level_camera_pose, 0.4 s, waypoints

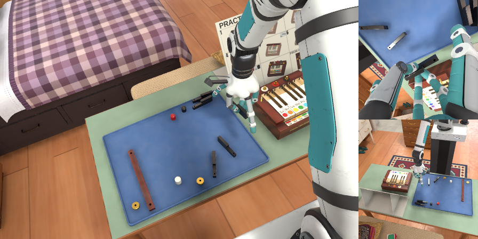R 111 693 601, 0 100 -1, 85 0 53, 9, tips 0 -13 147, 98 -32 140, 7 10 147, -7 10 148, -98 -32 141. Base. Camera 826, -10 77 63, 99 13 0
R528673400500600499585500553009t500500500i500500500m500500500r500500500l500500500 B500500500

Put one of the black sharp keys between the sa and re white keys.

R552673413501600498589500545000t500506497i500499500m498496498r503494497
